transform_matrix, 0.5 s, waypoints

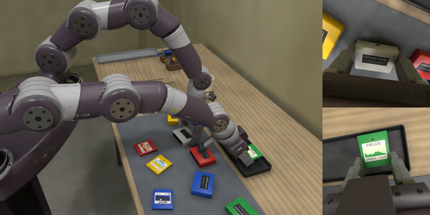R 671 146 33, 48 30 -83, 50 -86 -2, 56. L 486 231 19, -12 -9 -99, 63 -78 0, 78. Base. Camera 533 -513 651, -16 80 -57, 98 19 0
right matrix: 0.718 0.505 0.479 0.671 0.408 -0.863 0.297 0.146 0.564 -0.018 -0.826 0.033; gripper: 0.056
left matrix: 0.769 0.629 -0.117 0.486 0.622 -0.778 -0.088 0.231 -0.146 -0.005 -0.989 0.019; gripper: 0.078
base: 0.000 0.000 0.000

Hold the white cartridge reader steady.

right matrix: 0.716 0.505 0.482 0.670 0.408 -0.863 0.297 0.148 0.566 -0.016 -0.824 0.019; gripper: 0.071
left matrix: 0.763 0.636 -0.115 0.485 0.630 -0.772 -0.088 0.232 -0.145 -0.005 -0.989 0.019; gripper: 0.068
